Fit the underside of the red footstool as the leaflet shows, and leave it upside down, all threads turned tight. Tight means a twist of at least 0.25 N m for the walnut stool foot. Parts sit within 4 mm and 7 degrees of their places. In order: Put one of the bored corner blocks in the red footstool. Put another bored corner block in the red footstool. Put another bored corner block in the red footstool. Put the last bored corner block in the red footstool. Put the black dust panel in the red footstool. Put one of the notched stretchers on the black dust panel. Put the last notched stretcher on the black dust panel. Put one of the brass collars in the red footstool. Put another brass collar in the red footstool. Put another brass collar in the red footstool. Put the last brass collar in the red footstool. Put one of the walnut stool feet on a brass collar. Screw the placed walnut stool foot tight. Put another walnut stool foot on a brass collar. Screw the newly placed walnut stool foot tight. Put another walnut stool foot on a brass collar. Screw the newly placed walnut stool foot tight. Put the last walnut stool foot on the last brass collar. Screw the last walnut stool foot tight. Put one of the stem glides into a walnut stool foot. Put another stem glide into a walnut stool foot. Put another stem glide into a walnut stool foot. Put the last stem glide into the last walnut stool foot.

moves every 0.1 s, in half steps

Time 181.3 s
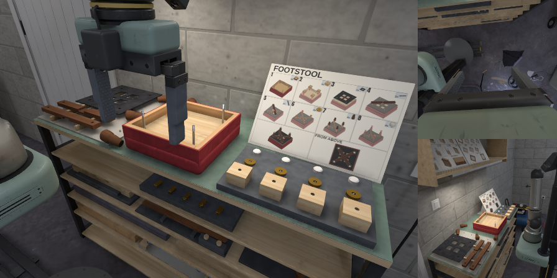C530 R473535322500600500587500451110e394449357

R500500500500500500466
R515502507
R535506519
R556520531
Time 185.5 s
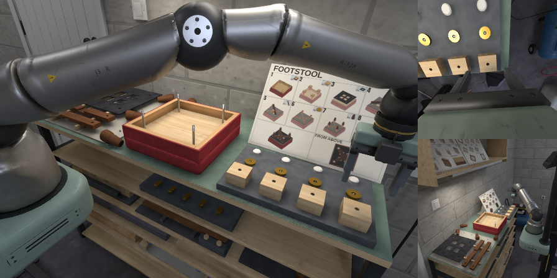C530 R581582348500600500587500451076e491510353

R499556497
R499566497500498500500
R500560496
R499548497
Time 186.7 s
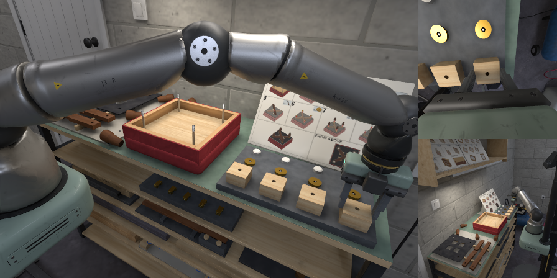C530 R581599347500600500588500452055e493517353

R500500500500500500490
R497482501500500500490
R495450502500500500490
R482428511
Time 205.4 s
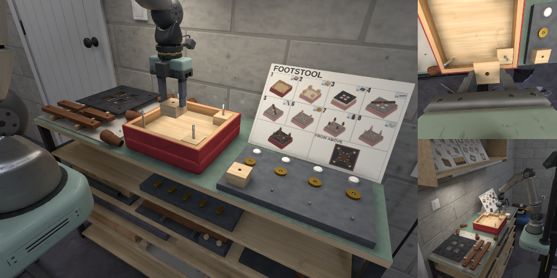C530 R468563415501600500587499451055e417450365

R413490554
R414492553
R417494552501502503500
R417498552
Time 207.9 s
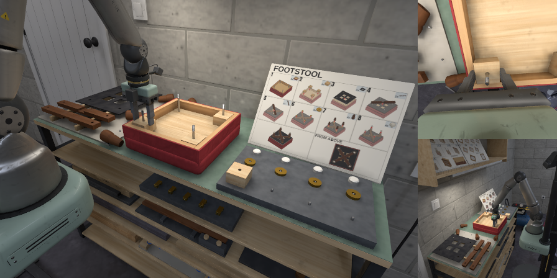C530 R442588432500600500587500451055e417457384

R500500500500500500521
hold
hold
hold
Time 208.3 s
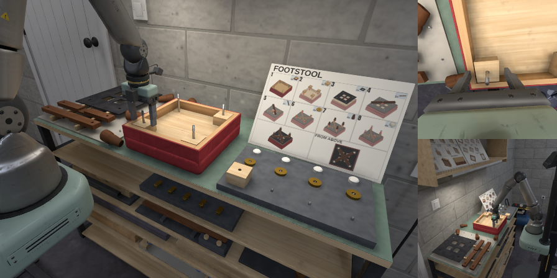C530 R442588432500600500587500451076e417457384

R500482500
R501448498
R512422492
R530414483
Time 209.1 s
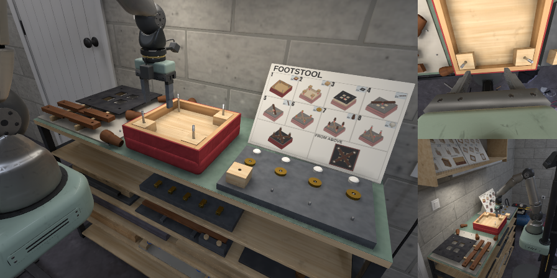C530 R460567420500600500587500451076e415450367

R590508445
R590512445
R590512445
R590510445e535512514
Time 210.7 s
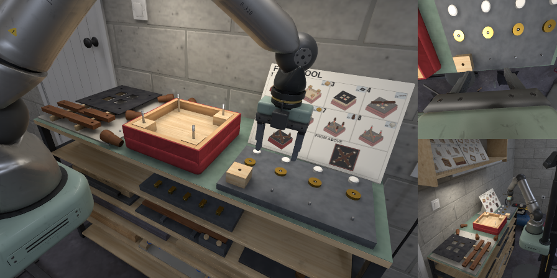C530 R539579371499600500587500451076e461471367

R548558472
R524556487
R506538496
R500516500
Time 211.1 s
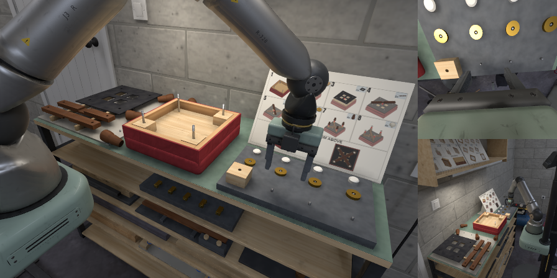C530 R544589368500600500587500451076e470479366

hold
hold
R500500500
B500505500
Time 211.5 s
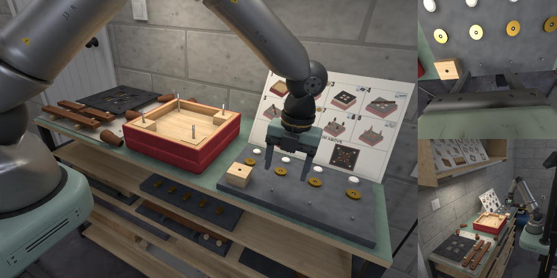C530 R544589368500600500587500451076e470479367

B500517500
B499532499
B499544499
B500549499
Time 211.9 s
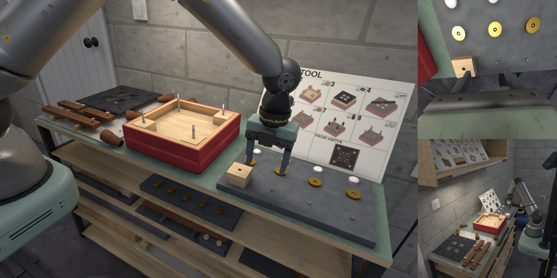C530 R530589375500600500587500451076e459479372

B500546500
B500535500
B500520500
hold
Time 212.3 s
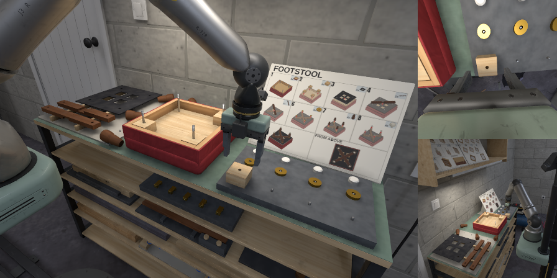C530 R518589382500600500587500451076e445479380

hold
hold
hold
hold
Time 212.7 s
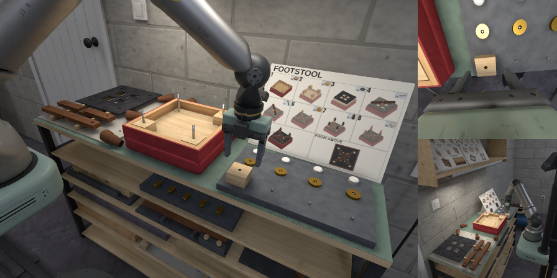C530 R519589381500600500587500451076e445479380

R497526501
R493548501500498500500
R493546501
R497532501
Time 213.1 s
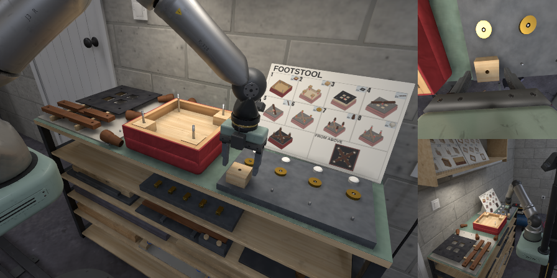C530 R518598381500600500588500452076e447482381

R500518500
hold
hold
hold
R500500500500500500460
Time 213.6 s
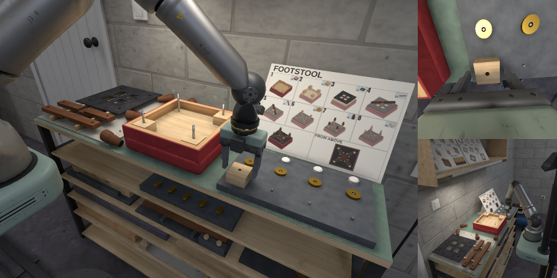C530 R518599381500600500588500452076e448483381

R500498500500500500460
R500500500500500500460
R500500500500500500490
R500494500500500500490
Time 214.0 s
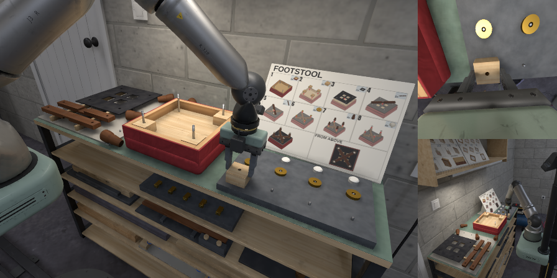C530 R518599381500600500588500452055e448483381

R499466502500500500490
R497436505
R491416514
R486410526
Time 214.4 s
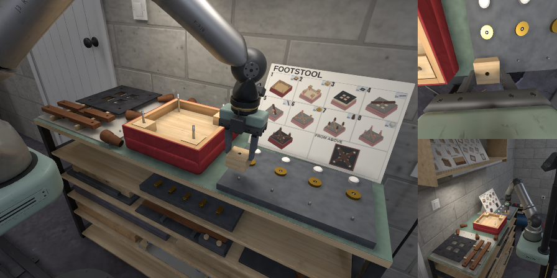C530 R517584384500600500588500452055e443477380

R475418544
R468434560
R459454574
R453470582
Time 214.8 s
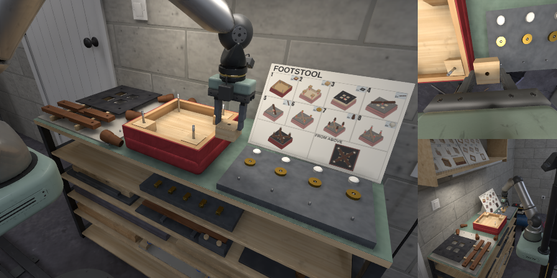C530 R509571398500600500588500452055e432469384

R452486586
R451492587
R450496589
R450496589
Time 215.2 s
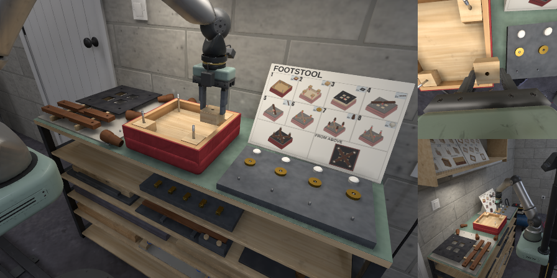C530 R498569418500600500588500452055e425466390

R453496588
R453496588
R450496589500502500500
R451494587
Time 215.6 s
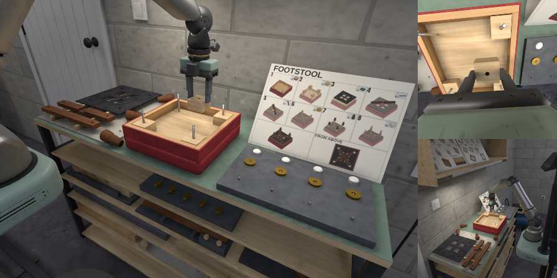C530 R487568438500600500587500451055e419466397

R452494586e473508538
R451496587
R450496589
R451496587
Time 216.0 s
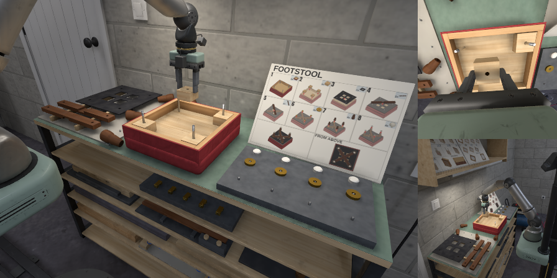C530 R476567457500600499587500451055e414468406

R452496586
R453496582
R463496565
R475498544
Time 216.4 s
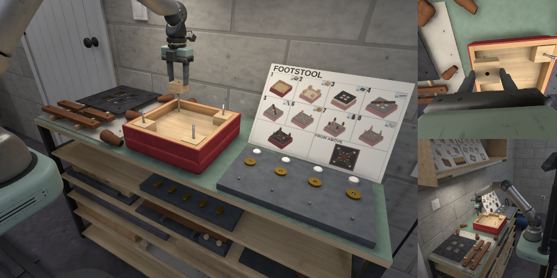C530 R468567473500600499587500451055e410472413

R488500521
hold
R500498500
hold
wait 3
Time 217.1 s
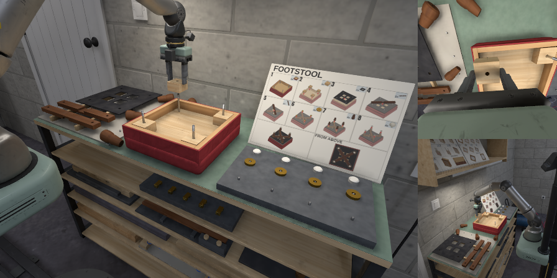C530 R466566475500600500587500451055e410473414

R503500499
hold
hold
hold
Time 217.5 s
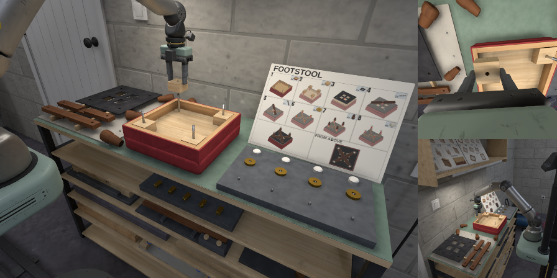C530 R467566475500600500587500451055e410473414

R498510499500502500500
R498522499
R498524499
R500524500
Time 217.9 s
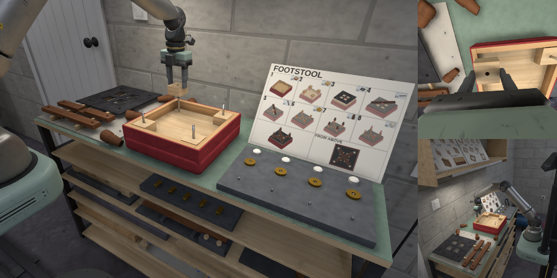C530 R466570475500600500587500450055e410474415

R500540500
R500558500
R500560500
R500552500
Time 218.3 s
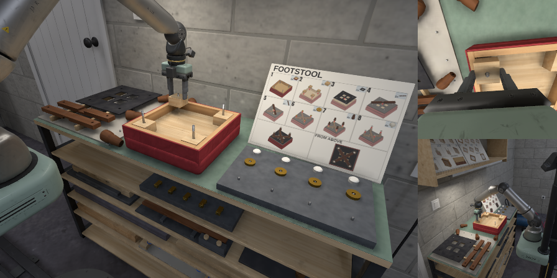C530 R466583475500600500587500450055e412478418

R500540500
R500526500
R500512500
hold
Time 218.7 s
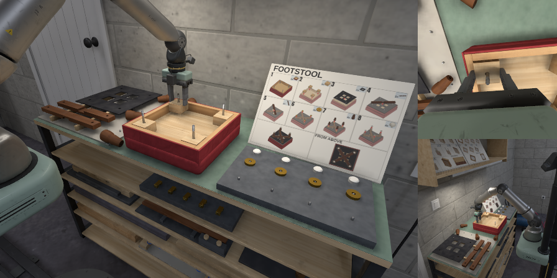C530 R466588475500600500587500450055e414480420

hold
R500500500500500500525
hold
hold
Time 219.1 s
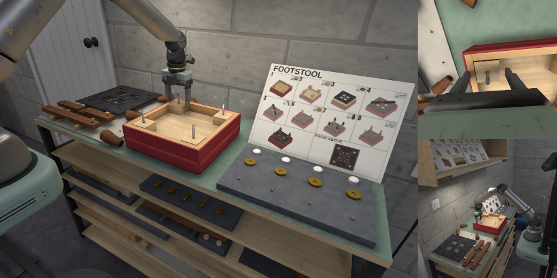C530 R466588475500600500587500450080e414480420

hold
R500494500
R500468500
R494440504500502500500
R475432517500508500500
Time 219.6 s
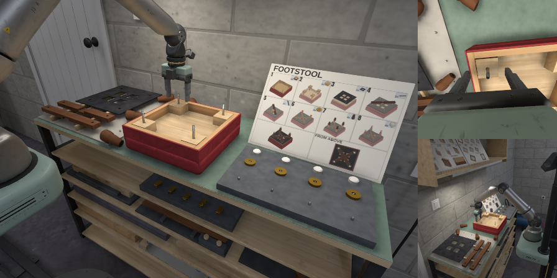C530 R466583475500600500587500450080e412477418

R453442535500514500500
R435470549500518500500
R424500555500520500500
R420512558500522500500
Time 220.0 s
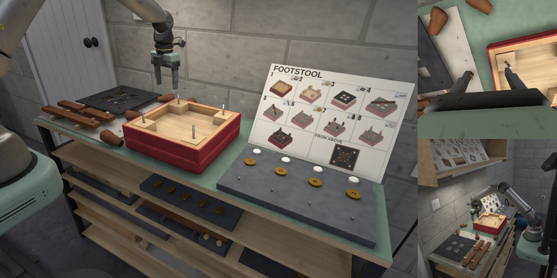C530 R452574485500600500579500439080e404475420

R419512560500524500500
R419512560500524500500
R420514558500522500500
R422512559500522500500
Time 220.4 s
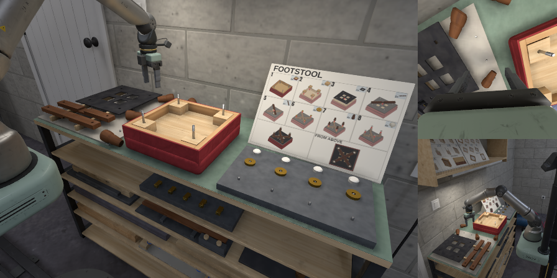C530 R434577499500600500567499425080e395480427

R422512559500522500500e456528533
R420512558502522501500e454530532
R420512558502522501500
R422512559500524500500
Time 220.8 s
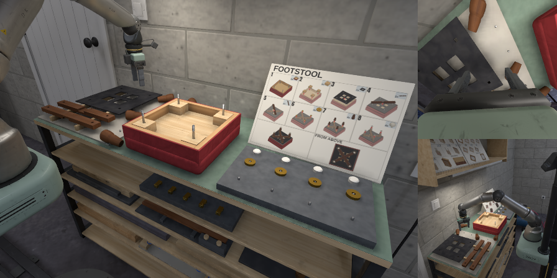C530 R417579512500600500552500415080e385486434

R419514560500524500500
R420514558500522500500
R421512556502522501500
R426518556502522501500
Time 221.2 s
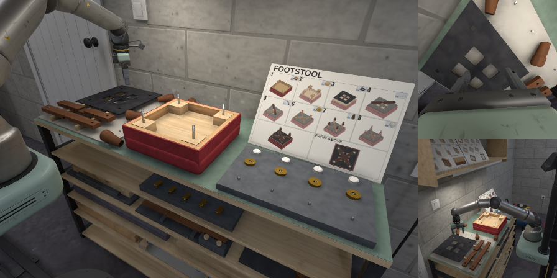C530 R399582525500600500536500407080e377497441

R433524550500518500500
R456534533500512500500
R483536514
R497522503
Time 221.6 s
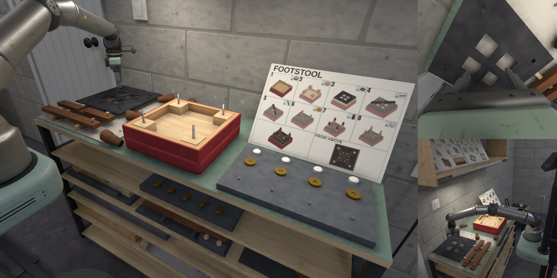C530 R389589533500600499526499404080e374509446

R500508500
R500500500
hold
R500506500
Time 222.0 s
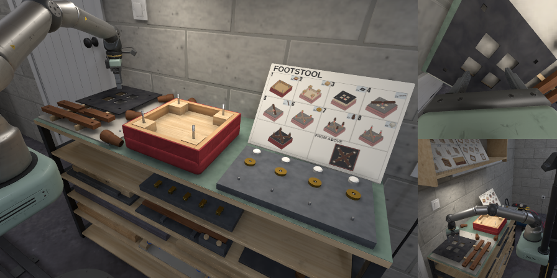C530 R389590533500600500527500404080e374509446

R498530495
R495558491
R494562493
R495554496
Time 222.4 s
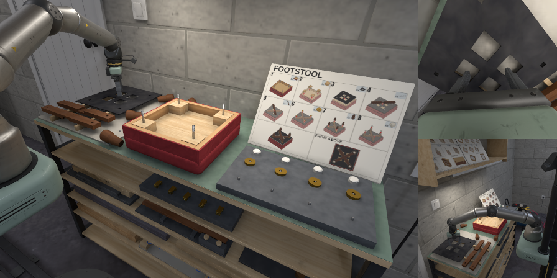C530 R388600532500600500527500404080e373512447

R499542497
R500530500
R500516500
hold
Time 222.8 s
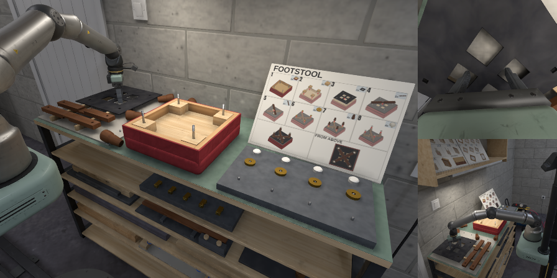C530 R388607531500600500527500404080e373515448

hold
R500500500
hold
R500500500500498500460
R500500500500498500460
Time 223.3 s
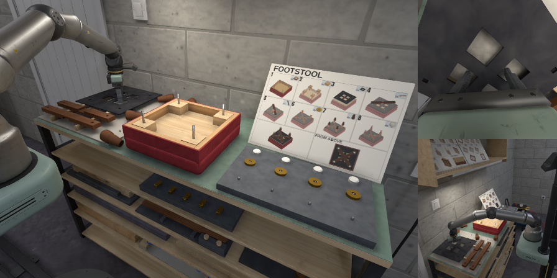C530 R388607531500600500527500404062e373515448

R500500500500500500460
R500500500500500500490
R500482500500500500490
R500450500500500500490
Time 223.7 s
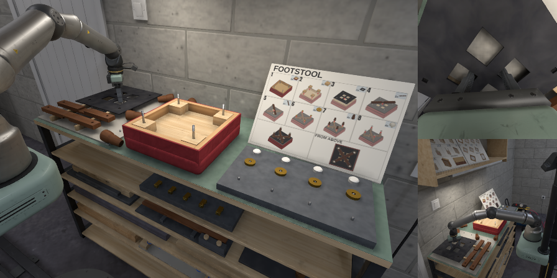C530 R388606531500600500527500404062e373514448

R501418498
R503402497
R512402488
R529412471
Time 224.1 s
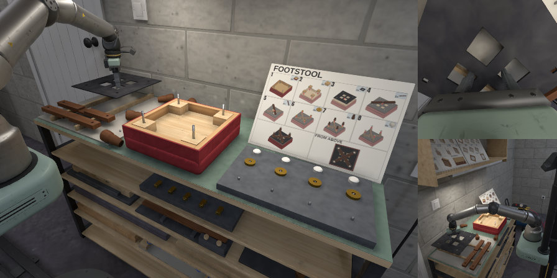C530 R389586530500600500527500404062e373503444

R545430455
R561456440
R570478431e514438460
R571490427
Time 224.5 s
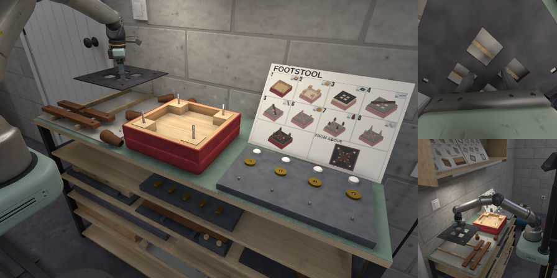C530 R402576517500600500528500404062e376487435

R570496429
R573496428
R571496427
R569496426500502500500
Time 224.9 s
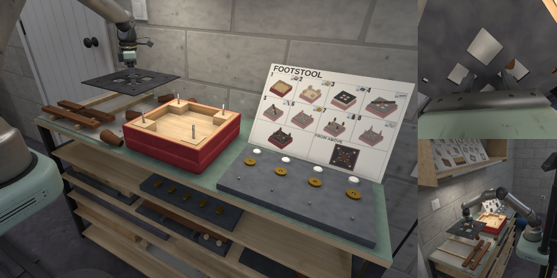C530 R418575501500600500528500404062e382477427

R570498429
R573498428
R571496427
R571496427
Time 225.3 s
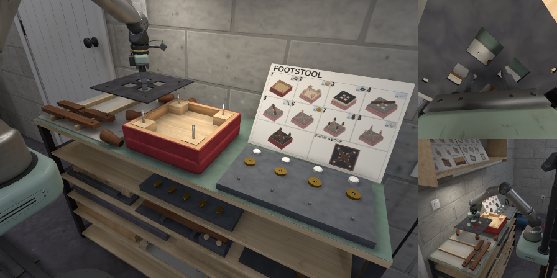C530 R433575484500600501527501404062e389471420

R571496427
R570498429
R571498427
R573496428
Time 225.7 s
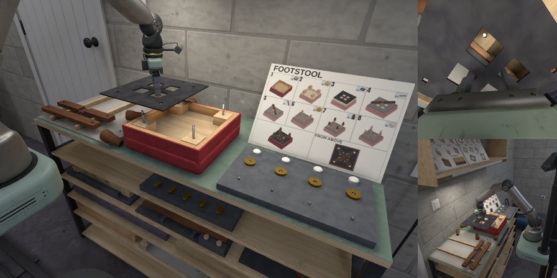C530 R449575468500600500527500404062e396467413

R573496428
R571498427
R570496429e530496483
R569496428
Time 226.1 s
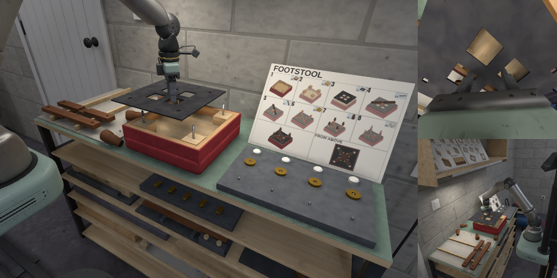C530 R465574452500600500527500404061e404466408

R559498439498502499500
R545498455
R527498475
R510498489
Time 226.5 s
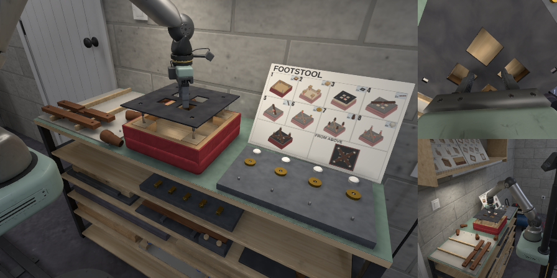C530 R476574441500600500526500403061e409466405

hold
hold
hold
R502514501
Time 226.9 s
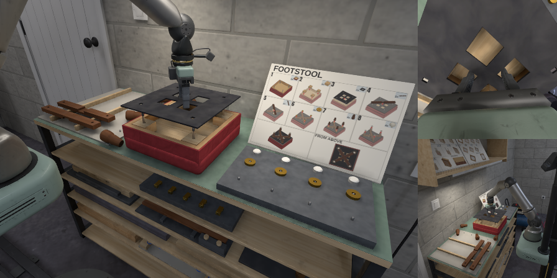C530 R476574441500600500526500403061e409466405

R504528502
R502526501
R500520500
R500522500
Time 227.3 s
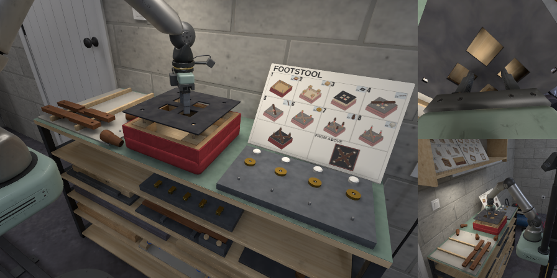C530 R476580441500600500526500403061e411468407

R500528500
R500532500
R500536500
R500530500
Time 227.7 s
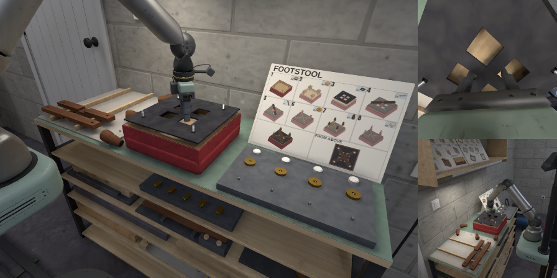C530 R476587441500600500526500403061e414471410

R500520500
hold
R500500500
hold
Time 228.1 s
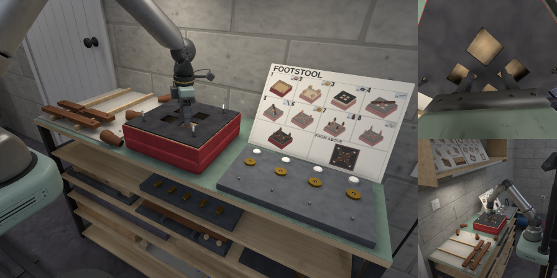C530 R476590441500600500526500403061e415472411

hold
R498500499500500500512
hold
hold
hold
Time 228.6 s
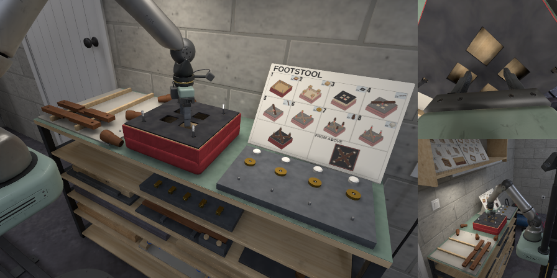C530 R476590441500600500526500403073e415472411

R500496500
R497468501
R487440505500502500500
R454450518500508500500
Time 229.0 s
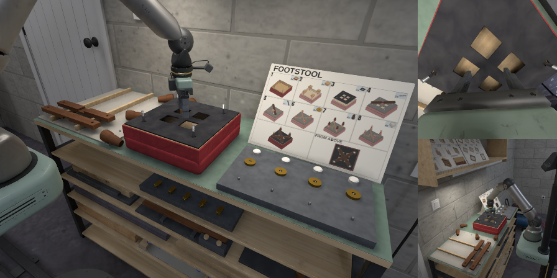C530 R474582442500600500524500403073e411469408

R422478535500514500500
R406494540500516500500
R405502538500518500500
R405506540499518502500
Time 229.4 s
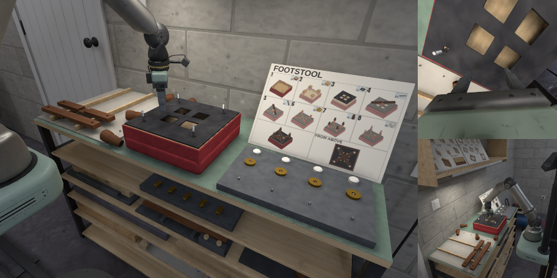C530 R453581451500600500512500401073e399464408

R404506541499516502500
R405504540500516500500
R405504540500518500500
R403506539500518500500e445500510
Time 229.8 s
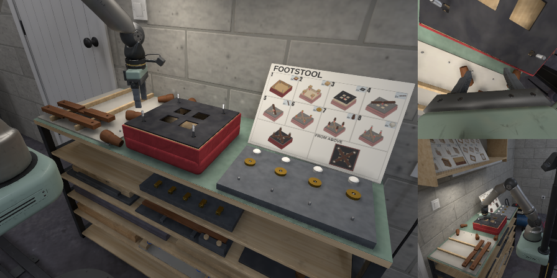C530 R431582460500600500498500400073e388463410

R402506541502518501500e445502510
R404506541502518501500
R406506540499516502500
R405504540499516502500
